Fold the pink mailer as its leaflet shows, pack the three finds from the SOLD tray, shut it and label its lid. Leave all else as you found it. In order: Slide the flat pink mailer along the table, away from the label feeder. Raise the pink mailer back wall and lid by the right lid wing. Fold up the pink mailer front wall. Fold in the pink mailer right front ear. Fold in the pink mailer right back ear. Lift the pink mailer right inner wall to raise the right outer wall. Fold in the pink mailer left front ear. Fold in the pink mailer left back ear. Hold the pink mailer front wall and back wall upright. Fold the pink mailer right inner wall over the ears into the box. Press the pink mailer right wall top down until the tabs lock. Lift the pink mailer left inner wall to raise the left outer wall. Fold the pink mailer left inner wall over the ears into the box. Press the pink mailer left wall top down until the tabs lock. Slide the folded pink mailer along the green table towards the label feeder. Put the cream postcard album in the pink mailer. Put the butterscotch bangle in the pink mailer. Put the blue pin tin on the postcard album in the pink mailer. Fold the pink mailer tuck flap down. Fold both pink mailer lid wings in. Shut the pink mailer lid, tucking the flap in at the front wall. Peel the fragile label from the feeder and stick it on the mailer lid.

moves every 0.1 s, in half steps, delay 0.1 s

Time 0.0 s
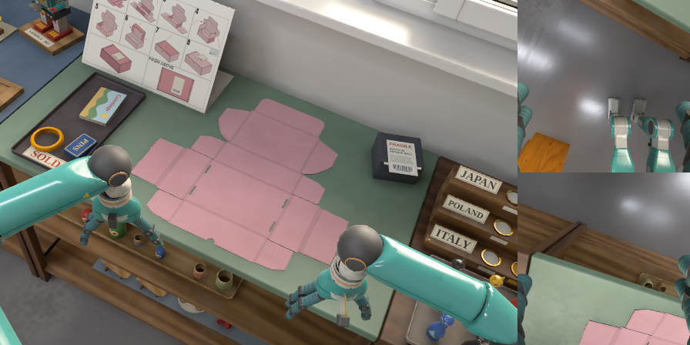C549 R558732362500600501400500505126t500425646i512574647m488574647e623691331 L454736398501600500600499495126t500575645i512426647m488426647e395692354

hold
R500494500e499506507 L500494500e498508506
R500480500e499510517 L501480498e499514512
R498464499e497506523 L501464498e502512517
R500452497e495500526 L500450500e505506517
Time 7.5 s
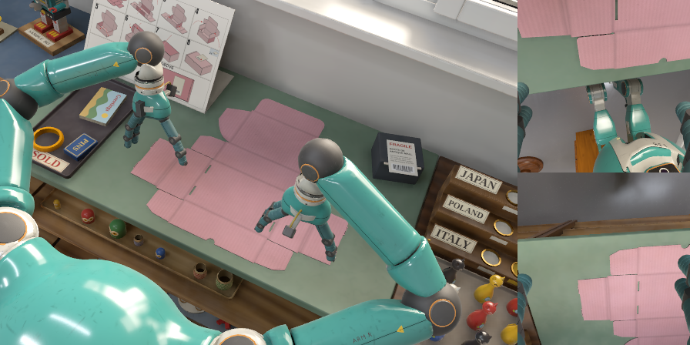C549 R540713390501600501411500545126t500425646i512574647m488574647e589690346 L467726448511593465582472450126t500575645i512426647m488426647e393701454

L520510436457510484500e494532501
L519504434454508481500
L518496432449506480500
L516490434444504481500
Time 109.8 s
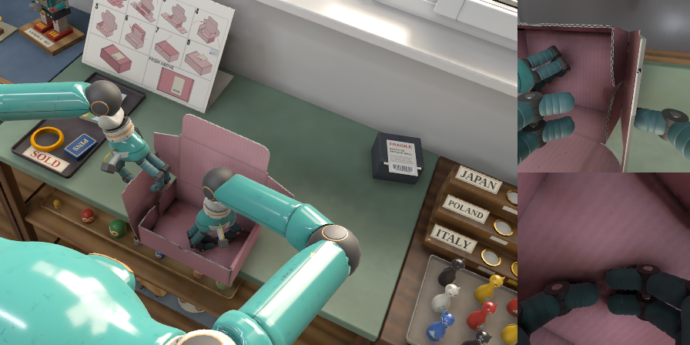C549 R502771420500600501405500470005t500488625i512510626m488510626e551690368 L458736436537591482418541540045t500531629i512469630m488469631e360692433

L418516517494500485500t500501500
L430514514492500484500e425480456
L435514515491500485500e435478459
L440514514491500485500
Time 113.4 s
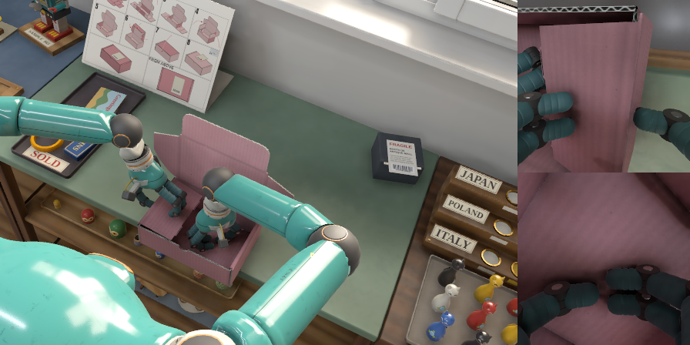C549 R502771420500600501405500470005t500488625i512510626m488510626e551690368 L472756431528595487415531542046t500532630i512469631m488470630e383695438

L499526494514500531500t500496499i500504499m500504500
L498528496510500526500
L498530496508500522500i500502500
L498528496508500519500t500499500m500501501e540500501
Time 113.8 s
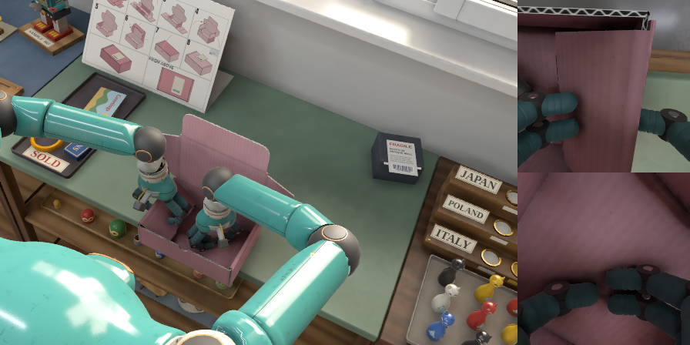C549 R502771420500600501405501470005t500488625i512510626m488510626e551690368 L471760430509599496411510544041t500530629i512472630m488473629e392694439

L500520497506500512500i500499500m500500501
hold
Lt500500501m500500501
hold
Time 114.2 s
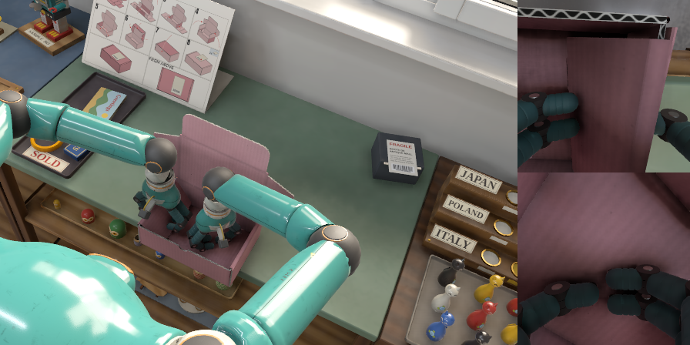C549 R502771420500600501405501470005t500488625i512510626m488510626e551690368 L471763430501600501410500544041t500530629i512472630m488473630e397694439

Lt500498500
L497504500505500497500t500494498i500504499m500504499
L493504499513500493500t500492498i500505499m500506499
L491504498517500491500t500492498i500506499m500507498
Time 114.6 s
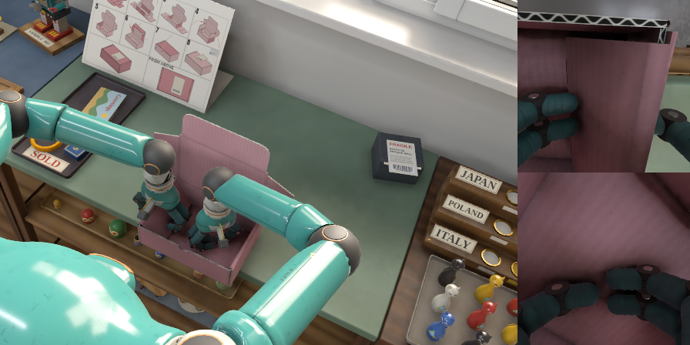C549 R502771420500600501405500470005t500488625i512510626m488510626e551690368 L470763430503600504410500544039t500529629i512472630m488473630e396694439

L491504498519500492500t500493498i500506498m500507498
L491504498519500492500t500493498i500506498m500506498
L491502498517502491500t500493498i500506498m500505499
L491502498516502492500t500493498i500506498m500505499
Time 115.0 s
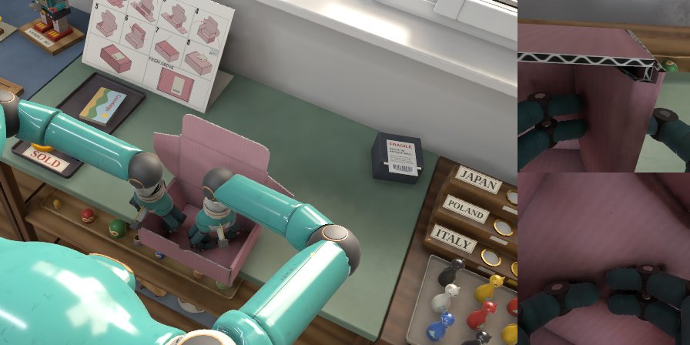C549 R502771420500600501405500470005t500488625i512510626m488510626e551690368 L469764430509598519410500544028t500523628i512477629m488479629e393695439

L494502498515500494500t500493498i500507498m500505499
L494502498513500493500t500493498i500507498m500506499
L492500497513500493500t500493497i500508498m500506499
L492502497512500494500t500492497i500509498m500507499
